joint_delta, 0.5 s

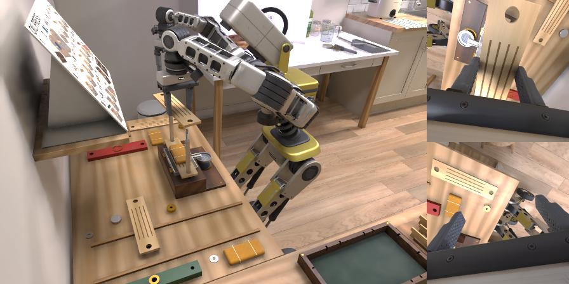R joints 151 66 -124 103 -63 108 -93, 360 -350 1055, 0 0 -100, -79 -61 0, 110. L joints 129 30 -99 79 -59 106 -29, 447 150 1100, 0 0 -100, 99 17 0, 55. Torso joints 302. Base. Camera 650 957 1539, -30 -77 -56, -94 35 2

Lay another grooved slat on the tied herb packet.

L477480518534495476463490 B500500500
